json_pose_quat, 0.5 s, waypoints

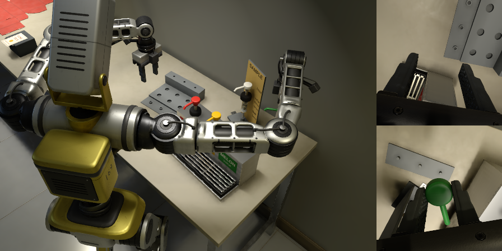R 366 -552 236, 0 -1 -100, -100 7 0, 32. L 467 -41 239, -1 0 -100, 87 -50 0, 54. Base. Camera -559 -400 1062, 68 14 -72, 19 -98 0
{"right": {"position": [0.366, -0.552, 0.236], "rotation": [0.003, 0.680, -0.733, 0.002], "gripper": 0.032}, "left": {"position": [0.467, -0.041, 0.239], "rotation": [0.001, -0.866, -0.501, 0.003], "gripper": 0.054}, "base": [0.000, 0.000, 0.000]}

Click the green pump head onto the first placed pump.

{"right": {"position": [0.281, -0.481, 0.260], "rotation": [0.003, 0.866, -0.501, 0.000], "gripper": 0.022}, "left": {"rotation": [0.001, -0.866, -0.501, 0.002]}}
